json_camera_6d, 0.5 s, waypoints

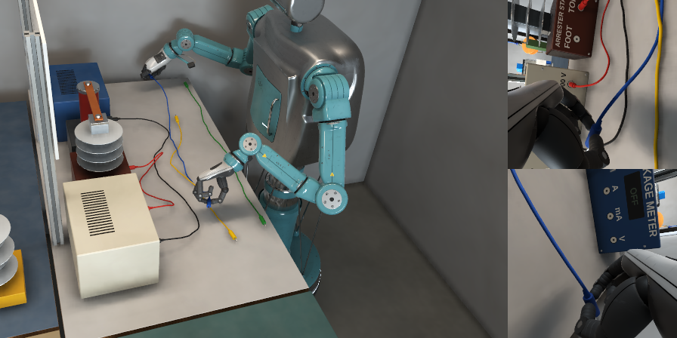R -418 -368 2195, -45 39 80, -74 34 -58, 2, tips 18 33 106, 19 57 108, 7 44 65. L -136 107 1633, -11 99 10, 99 10 5, 2, tips 18 -34 106, 19 -57 108, 7 -44 65. Base. Camera 1158, 13 -78 -61
{"right": {"position": [-0.418, -0.368, 2.195], "rotation": [0.503, 0.853, -0.140, -0.740, 0.342, -0.579], "gripper": 0.002, "thumb": [0.018, 0.033, 0.106], "index": [0.019, 0.057, 0.108], "middle": [0.007, 0.044, 0.065]}, "left": {"position": [-0.136, 0.107, 1.633], "rotation": [-0.043, -0.108, 0.993, 0.993, 0.105, 0.054], "gripper": 0.002, "thumb": [0.018, -0.034, 0.106], "index": [0.019, -0.057, 0.108], "middle": [0.007, -0.044, 0.065]}, "base": [0.000, 0.000, 0.000]}

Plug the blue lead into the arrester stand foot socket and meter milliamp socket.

{"right": {"position": [-0.439, -0.355, 2.119], "rotation": [0.714, 0.696, 0.078, -0.429, 0.522, -0.737], "gripper": 0.000, "thumb": [0.018, 0.035, 0.105], "index": [0.019, 0.053, 0.105], "middle": [0.007, 0.045, 0.063]}, "left": {"position": [-0.197, 0.050, 1.645], "rotation": [0.271, -0.051, 0.961, 0.916, 0.319, -0.242], "gripper": 0.000, "thumb": [0.018, -0.037, 0.104], "index": [0.019, -0.053, 0.106], "middle": [0.007, -0.045, 0.065]}, "base": [0.000, 0.000, 0.000]}
